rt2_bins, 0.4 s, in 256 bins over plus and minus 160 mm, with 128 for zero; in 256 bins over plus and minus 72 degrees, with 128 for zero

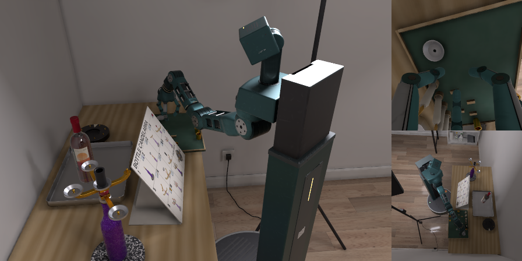R 693 -102 64, 0 -1 -100, -99 -14 0, 56, tips 0 -36 153, 31 18 152, -31 18 152. Base. Camera -511 856 901, 61 -59 -52, -70 -71 -2

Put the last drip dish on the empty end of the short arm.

0 129 127 128 128 128 128 117 128 117 128 138 134 127 118 134 128 128 128 128
